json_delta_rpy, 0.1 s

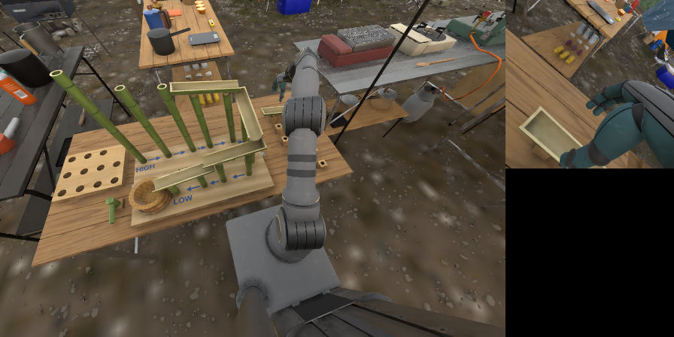R 630 -172 172, 0 13 -99, 100 0 0, 63, tips 13 1 104, 18 77 105, 3 77 105. Base. Head -17 59. Camera 5 138 653, 50 -15 -86, -29 -96 0

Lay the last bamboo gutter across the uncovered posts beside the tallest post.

{"arm": {"position": {"x": 2.9, "y": -8.3, "z": -15.5}, "grip": 0.79}}
